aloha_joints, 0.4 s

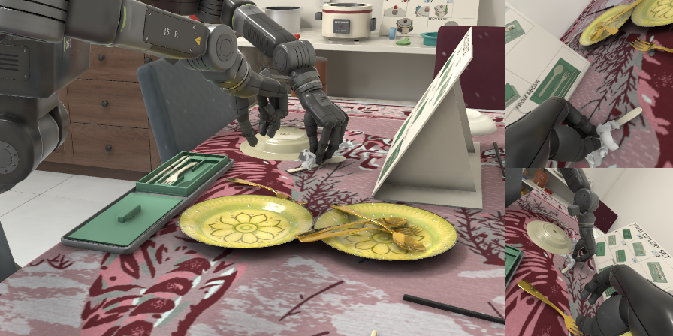R joints 113 65 -121 120 84 -24 5, 455 -169 878, 13 16 -98, 60 77 21, 24, tips 15 27 125, 24 66 126, 6 66 125, -10 41 66, -22 39 60. L joints 89 27 -106 80 83 -33 8, 579 44 767, -1 -1 -100, -65 76 0, 0, tips 18 -40 126, 25 -50 126, 6 -43 123, -10 -43 57, -22 -42 52. Torso joints 228. Base. Camera 479 -1302 1197, -3 95 -32, 100 3 -1
[1.561, 0.469, -1.850, 1.389, 1.453, -0.584, 0.134, 0.00, 0.018, -0.040, 0.126, 0.025, -0.050, 0.126, 0.006, -0.043, 0.123, -0.010, -0.043, 0.057, -0.022, -0.042, 0.052, 1.971, 1.127, -2.120, 2.100, 1.472, -0.413, 0.084, 0.25, 0.015, 0.027, 0.125, 0.024, 0.066, 0.126, 0.006, 0.066, 0.125, -0.010, 0.041, 0.066, -0.022, 0.039, 0.060, 0.228, 0.000, 0.000, 0.000]

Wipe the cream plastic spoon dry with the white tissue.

[1.612, 0.473, -1.870, 1.440, 1.443, -0.597, 0.194, 0.00, 0.015, -0.051, 0.121, 0.022, -0.043, 0.124, 0.006, -0.043, 0.123, -0.010, -0.043, 0.057, -0.021, -0.041, 0.051, 1.973, 1.128, -2.119, 2.101, 1.472, -0.415, 0.084, 0.24, 0.015, 0.027, 0.125, 0.024, 0.066, 0.126, 0.007, 0.066, 0.125, -0.010, 0.041, 0.066, -0.021, 0.039, 0.060, 0.228, 0.000, 0.000, 0.000]
